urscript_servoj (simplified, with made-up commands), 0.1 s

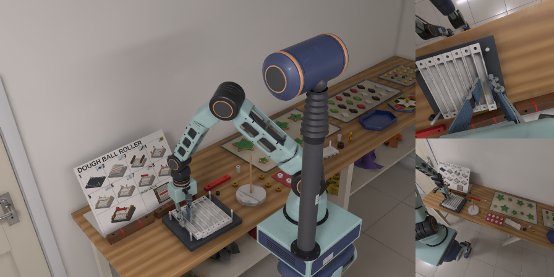R joints -41 39 -14 112 18 31 18, 429 222 63, 0 1 -100, 7 100 1, 22. Torso joints 448. Base. Camera -659 923 1210, 68 -52 -52, -64 -77 -6
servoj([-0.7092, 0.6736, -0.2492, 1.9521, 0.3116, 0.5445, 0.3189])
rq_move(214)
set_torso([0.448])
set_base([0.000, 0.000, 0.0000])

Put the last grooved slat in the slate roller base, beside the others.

servoj([-0.7077, 0.6775, -0.2476, 1.9513, 0.3127, 0.5411, 0.3177])
rq_move(195)
set_base([0.000, 0.000, 0.0001])
